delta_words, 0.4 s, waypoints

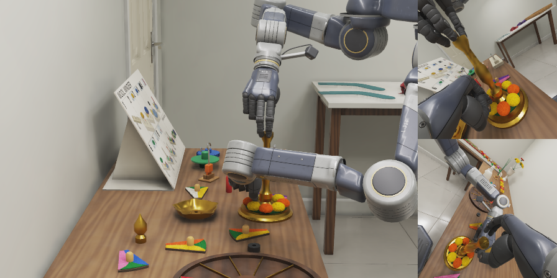R 136 341 1417, 0 100 0, -26 0 -97, 43, tips 15 18 124, 24 77 125, 6 76 125, -10 41 66, -22 39 59. L 107 505 1397, 14 92 37, 1 37 -93, 0, tips 21 -44 80, 17 -51 125, 6 -44 74, -10 -40 66, -22 -39 60. Base. Camera 1330, 0 25 97, 100 0 0

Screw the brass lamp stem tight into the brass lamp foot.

R left 38 up 10 near 7 tipaway 4 cw 13 tipright 2 close 1t500500501i500499500m500499501r500500500l500500500 L right 1 down 9 tipnear 1t500500500i499495501m500500500r500500501l500501500 B500500500
